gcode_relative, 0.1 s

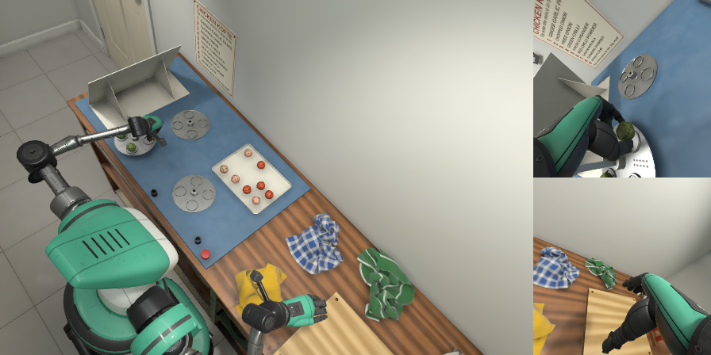R 378 -387 304, 21 -10 -97, 88 -41 24, 96, tips 15 -12 123, 21 106 124, 4 106 125, -13 107 122, -28 104 102. L 447 523 88, -9 23 -97, -92 -38 -1, 18, tips 15 -23 124, 15 -69 125, 6 -45 63, -10 -43 56, -22 -42 51. Base. Camera 67 -382 1354, 42 31 -85, 74 -66 13

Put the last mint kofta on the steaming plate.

T2 G91 G1 X-4.2 Y5.7 Z0.3 A0.0 B-0.1 C0.7 S3.0
